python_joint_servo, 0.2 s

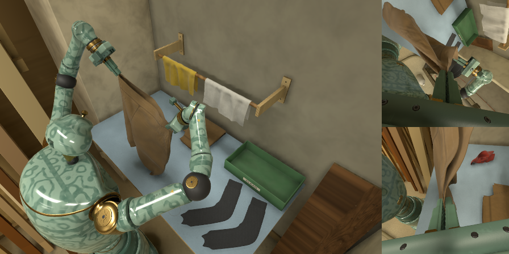R joints 123 37 -95 86 -60 88 -87, 464 -62 430, -16 68 -71, 94 32 10, 4. L joints 135 44 -67 77 -98 131 -136, 407 199 624, 19 -61 -77, 47 -63 62, 2. Torso joints 350. Base. Camera 29 -680 1158, 48 52 -70, 72 -70 -2
right.servo_j([2.143, 0.641, -1.653, 1.509, -1.051, 1.542, -1.523])
right.gripper.move(0.004)
left.servo_j([2.352, 0.771, -1.169, 1.338, -1.711, 2.285, -2.371])
left.gripper.move(0.002)
torso.move(0.350)
base.move(0.000, 0.000, 0.000)

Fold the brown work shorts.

right.servo_j([2.219, 0.647, -1.675, 1.547, -1.114, 1.529, -1.435])
right.gripper.move(0.006)
left.servo_j([2.362, 0.797, -1.182, 1.390, -1.755, 2.273, -2.268])
left.gripper.move(0.005)
